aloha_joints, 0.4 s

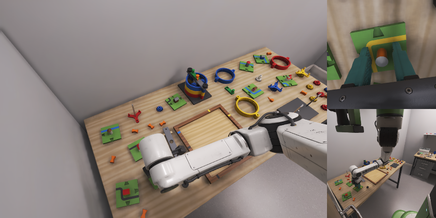R joints -111 -46 51 124 34 -91 -15, 634 58 22, 0 -1 -100, -100 7 0, 36. Torso joints 547. Base. Head -41 54. Camera 498 147 658, 44 -38 -81, -65 -76 0
[-1.930, -0.803, 0.883, 2.169, 0.585, -1.588, -0.260, 0.39, 0.547, 0.000, 0.000, 0.000, -0.709, 0.945]

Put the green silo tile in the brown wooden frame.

[-1.930, -0.802, 0.881, 2.168, 0.582, -1.587, -0.258, 0.11, 0.547, 0.000, 0.000, 0.000, -0.709, 0.945]
